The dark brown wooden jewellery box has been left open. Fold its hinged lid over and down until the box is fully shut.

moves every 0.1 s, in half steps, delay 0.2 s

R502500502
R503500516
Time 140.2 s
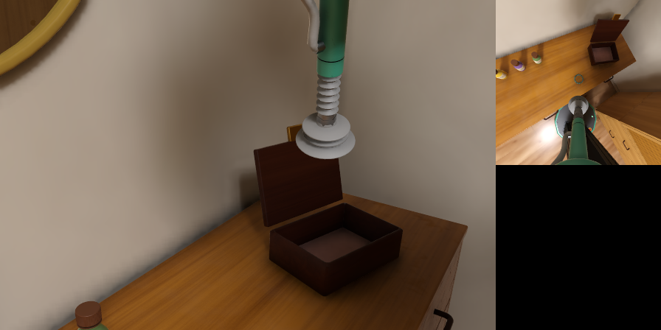C521 R512528332507593536583474549040e556401301

R505504542498502498500
R506506572496506500500
R507510596494508502500
R508510608494510504500
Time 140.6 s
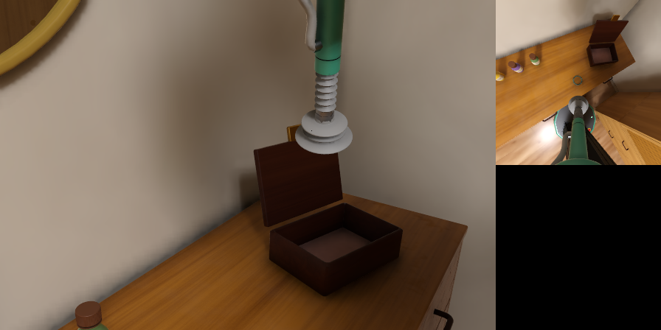C521 R512529339509593535584474548040e555402305

R508512612494510506500
R508512614496512508500
R508514612496512510500
R508514612496512514500
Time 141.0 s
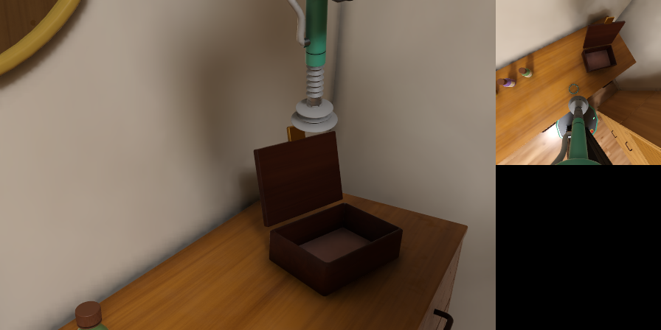C521 R514532362507595529588480543040e554405317

R508514610499512516500
R508514612501512516500
R506514610501512516500
R506514610501514518500
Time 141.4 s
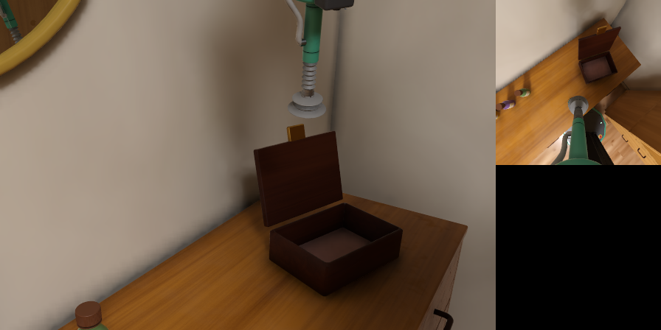C521 R515535385500596527593490535040e555410331

R506516610501514520500
R508518610501514520500
R508518610501514522500
R508518610505516520500
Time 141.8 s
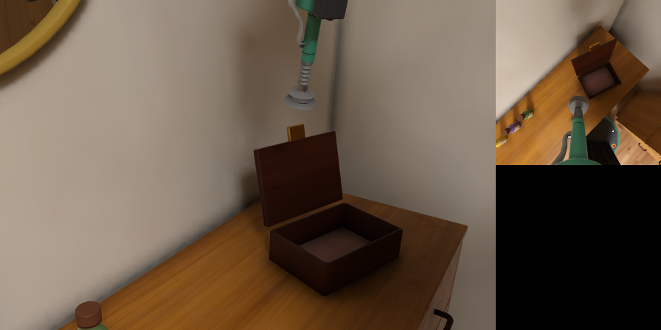C521 R516539409491596526597503525040e557418344

R508518608507516516500
R508520606508518512500
R508522608510518510500
R507520598510516510500
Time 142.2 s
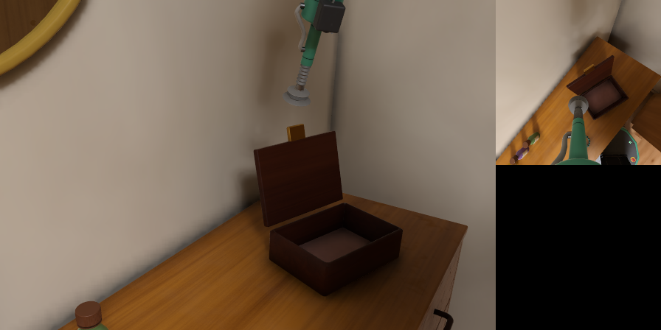C521 R517544432483594530598513514040e559429356

R507520588510516508500
R504514572510514508500
R504512552508510506500
R505504532
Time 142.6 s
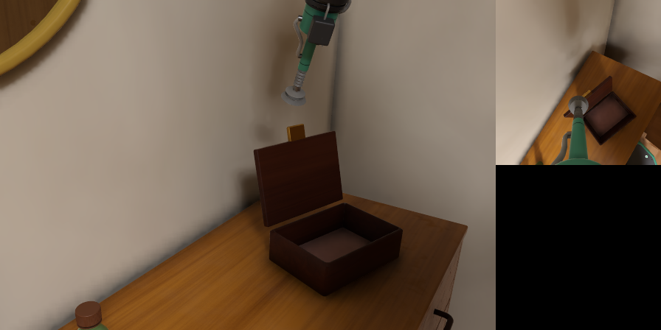C521 R518548451482591537598518504040e560442364

R504500512
hold
hold
R502498498
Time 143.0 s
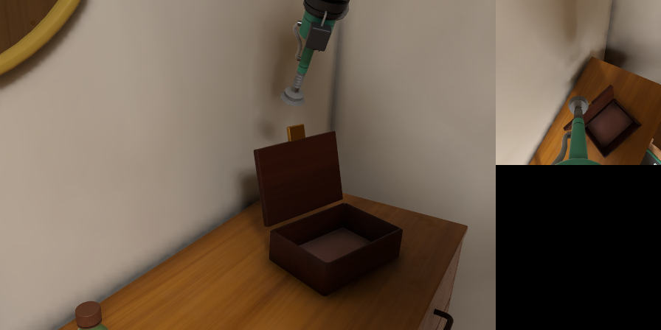C521 R518549455482590540598519502040e560446365

hold
R498502506500502500500
R491506520
R485518527
R485532525
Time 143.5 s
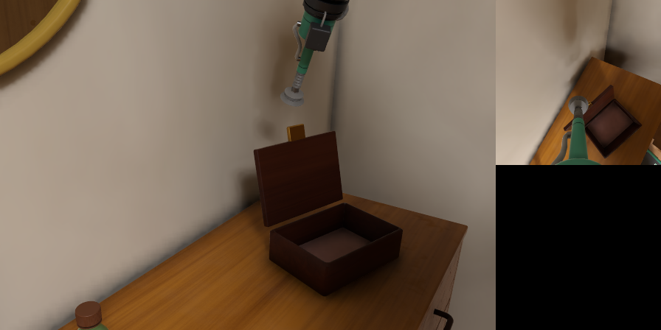C521 R518550456482590540598519501040e559449366

R491542516
R498546508502500502500
R502544500
R506546494
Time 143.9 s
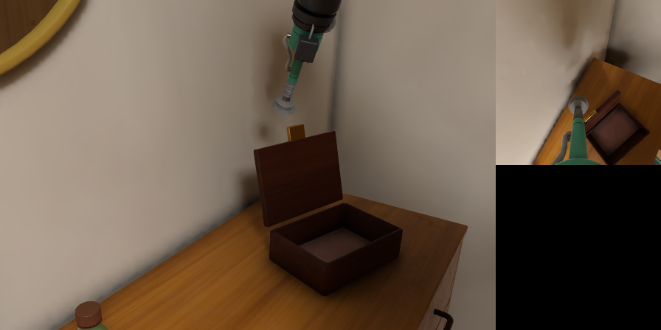C521 R515557461482590540598519501040e558461369

R512534486
R521522475500500500500
R527504467498500498500
R531492463496500498500
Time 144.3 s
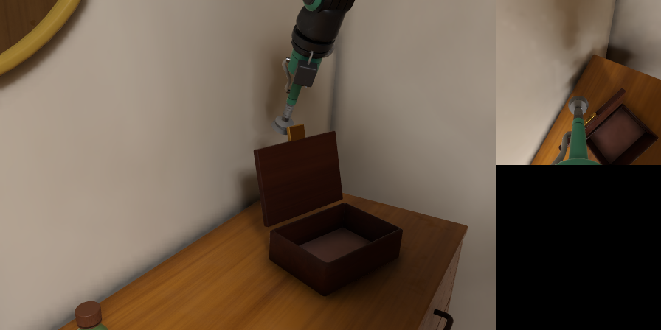C521 R516566459482590540598519501040e558463369

R535492457494500496500
R538496453494502496500
R542504447494502496500
R548510440494500496500
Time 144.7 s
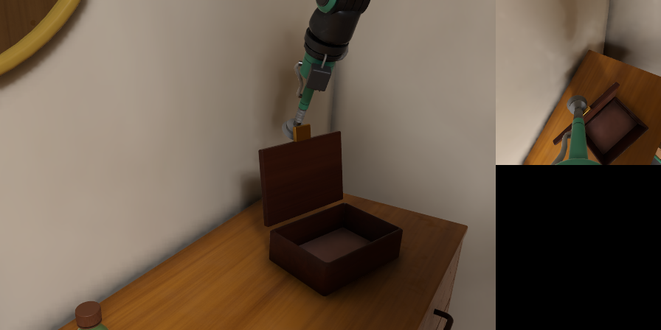C521 R522565452483591538598518501040e560453367

R550520438492500496500
R550526438492500496500
R548538440494500496500
R544546444496500496500
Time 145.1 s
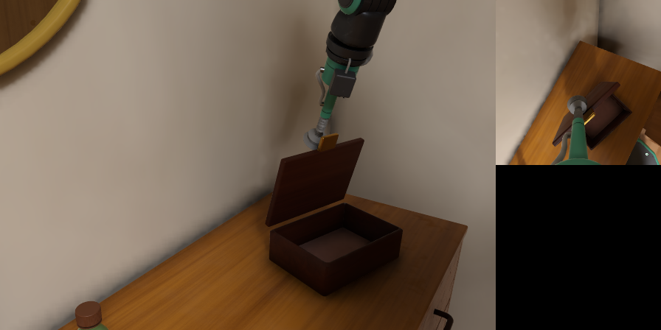C521 R531568440486593534599515499040e563446366

R538556451494500496500
R533564457490500494500
R529568465490500494500
R523562471492500496500
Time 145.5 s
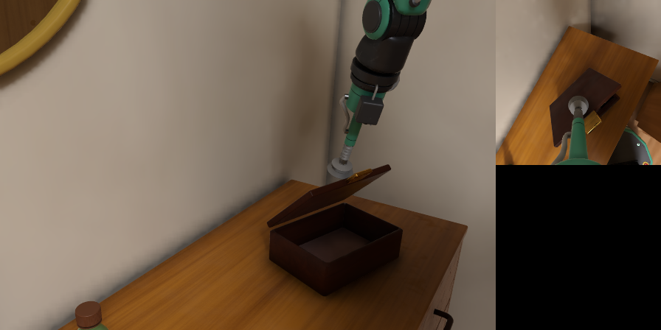C521 R539578429488595530599512499040e564449366

R519554477494500498500
R515546481494500498500
R512538488
R506530494
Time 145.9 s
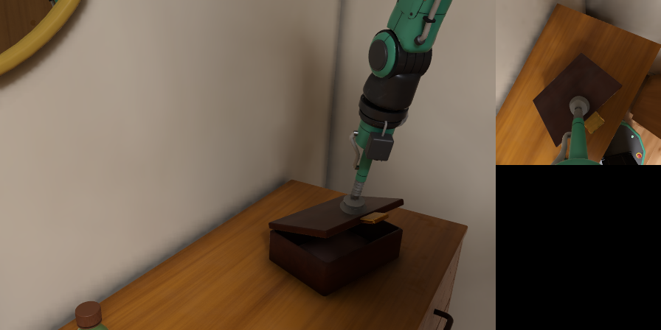C521 R543591424491597524600510499040e565457369

R502524498500500500500
R500522502
R500522502
R500522502
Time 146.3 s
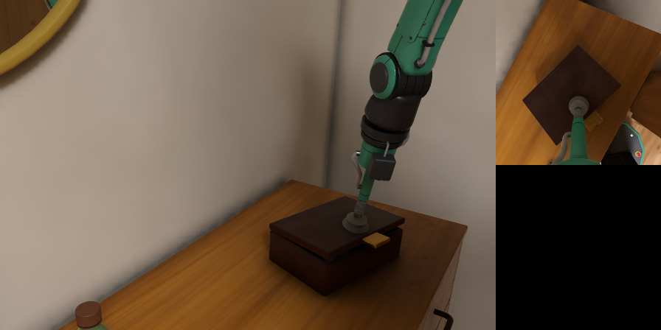C521 R544597423492597523600509498040e564462369

R502522500
R502524498
R504524496
R504524494
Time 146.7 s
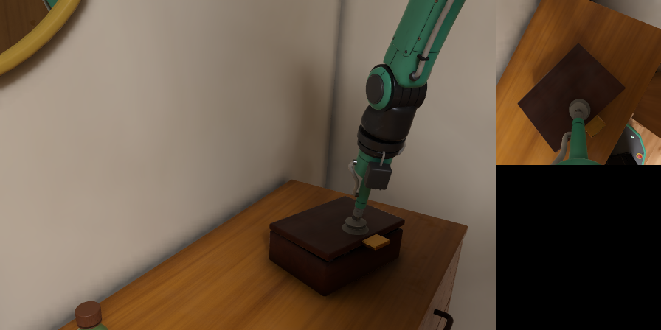C521 R544601424492597522600509498040e564467370

R504522494
hold
hold
R506496490
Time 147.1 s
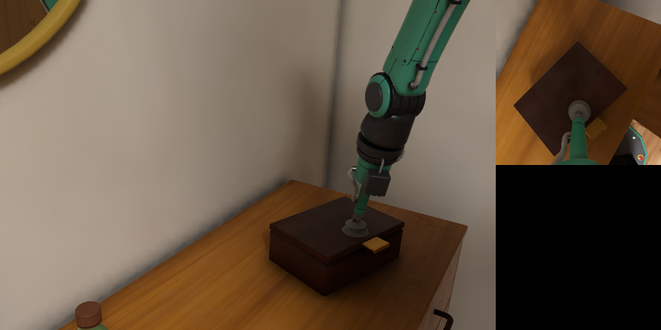C521 R544603424491597523600509498040e564469370

R507474484
R509444478
R511418474
R509402476
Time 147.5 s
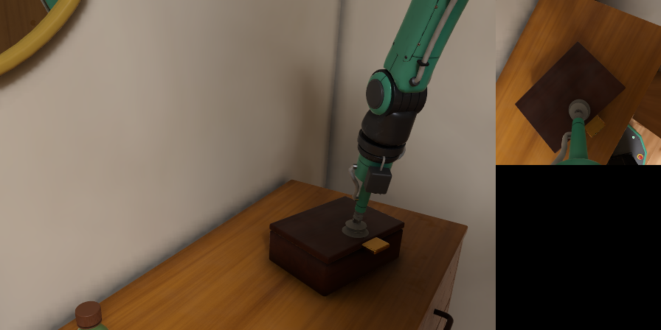C521 R544600423492597522600509498040e565462369

R509404478
R509424480
R508446488
R506470494
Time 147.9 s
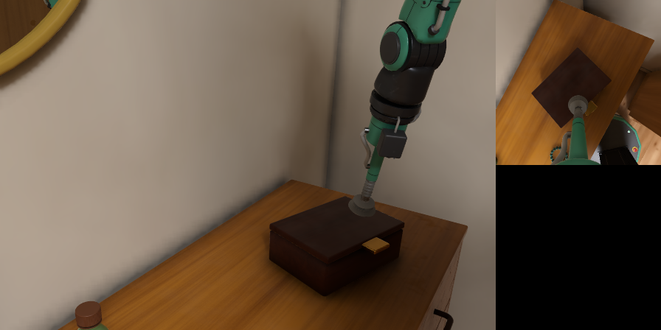C521 R546581418491597523600509498040e566444365

hold
R502498498
hold
hold
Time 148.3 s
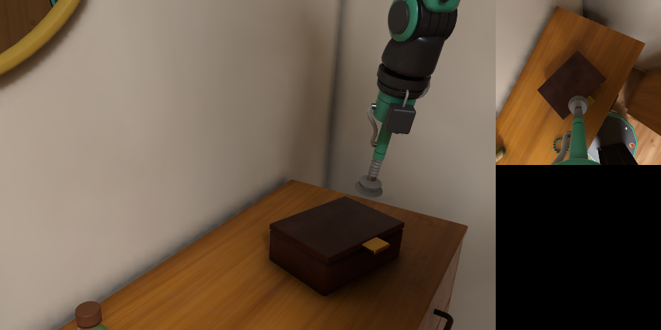C521 R547576417492597523600509498040e567441363

hold
R504498498
R504498496
hold
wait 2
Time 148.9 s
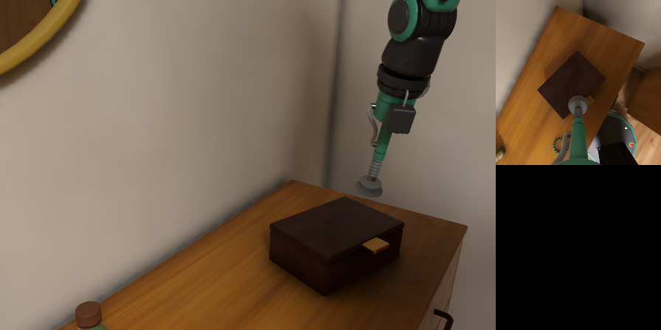C521 R547576417492597523600509498040e567440363

hold
hold
hold
hold
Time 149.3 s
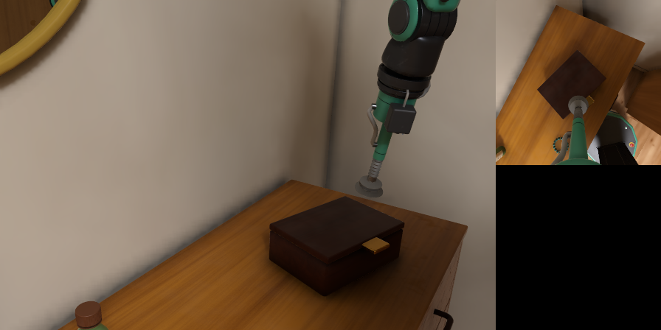C521 R547576417492597523600509498040e567440363

hold
hold
hold
hold
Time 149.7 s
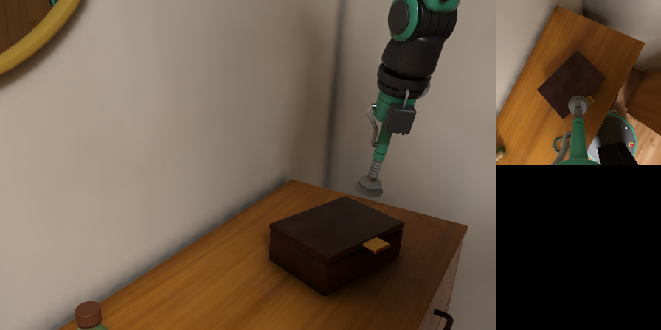C521 R547576417492597523600509498040e567440363

done
